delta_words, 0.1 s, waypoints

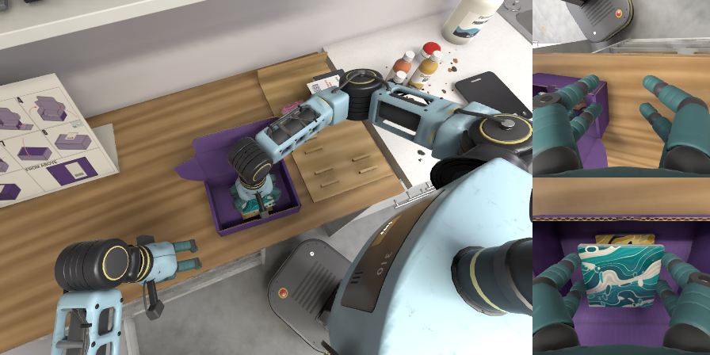R -22 664 221, 2 100 0, -95 2 -32, 84, tips 19 -50 132, 19 50 132, -19 50 132, -19 -51 132. L -178 588 47, 24 97 9, -92 26 -31, 46, tips 18 31 131, 19 -31 131, -19 -31 131, -19 31 131. Base. Camera 1638, 1 92 39, 100 -1 0

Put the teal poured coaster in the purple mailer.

R left 7 down 31 away 1 ccw 2 tipleft 1 close 14t500512501i500480500m500478500r500520500 L right 2 up 1 away 1 close 1t500499500i500500500m500499500r500500500 B500500500
